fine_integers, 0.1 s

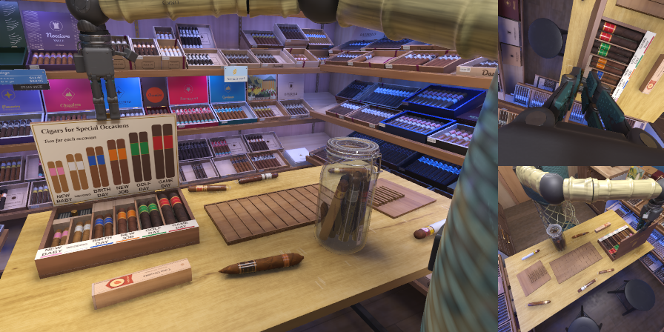R 936 1 1045, 12 -5 -99, -94 31 -13, 14. Base. Camera 156 228 1189, 70 -62 -36, -66 -76 1
93572,119,104484,-17940,24890,-1650,1398,0,0,0

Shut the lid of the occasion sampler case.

88871,1790,103254,-17650,24280,-2694,1798,-1,0,-3
